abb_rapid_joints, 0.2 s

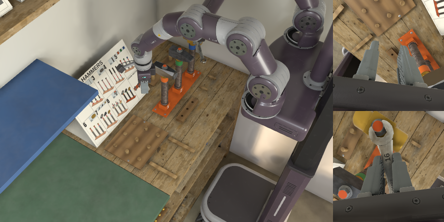R joints -13 31 47 81 -63 24 -58, 485 -172 297, 25 -31 -92, -77 -64 1, 18. L joints 1 39 44 57 0 40 -142, 525 198 306, 0 0 -100, 63 -78 0, 32. Torso joints 941. Base. Camera -85 1027 1452, 32 -53 -79, -85 -53 1
T_ROB_R: MoveAbsJ [-13.0,30.7,46.7,80.5,-62.8,23.8,-58.3], vmax, fine, tool0;
T_ROB_R: g_MoveTo 17.5;
T_ROB_L: MoveAbsJ [1.0,38.6,43.8,57.3,-0.1,40.0,-142.0], vmax, fine, tool0;
T_ROB_L: g_MoveTo 31.8;
Set_torso [941.1];
Set_base [0.0,0.0,0.0];

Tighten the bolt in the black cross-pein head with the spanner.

T_ROB_R: MoveAbsJ [-13.9,33.6,43.9,78.2,-55.2,27.3,-58.7], vmax, fine, tool0;
T_ROB_R: g_MoveTo 0.0;
T_ROB_L: MoveAbsJ [1.0,38.8,43.2,57.7,-0.1,40.1,-142.0], vmax, fine, tool0;
Set_torso [939.7];
Set_base [0.1,-0.1,0.0];
